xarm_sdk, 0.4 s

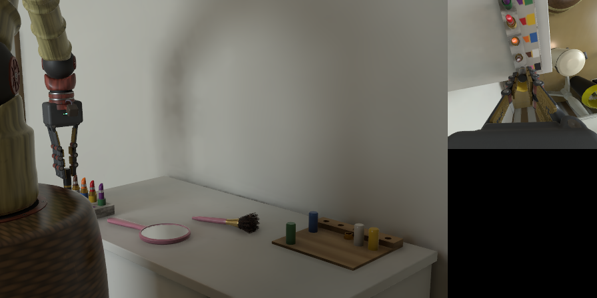R 482 569 89, 0 -1 -100, -99 15 -1, 19. Base. Camera -308 -874 477, 67 71 -21, 73 -69 -1
arm.set_servo_cartesian([481.7, 569.2, 88.6, -179.7, -0.5, -98.9])
arm.set_gripper_position(120)
base.move(0.0, 0.0, 0.0)

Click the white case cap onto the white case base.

arm.set_servo_cartesian([482.1, 569.6, 88.7, -179.7, -0.5, -98.8])
arm.set_gripper_position(217)
base.move(-0.1, 0.1, 0.0)
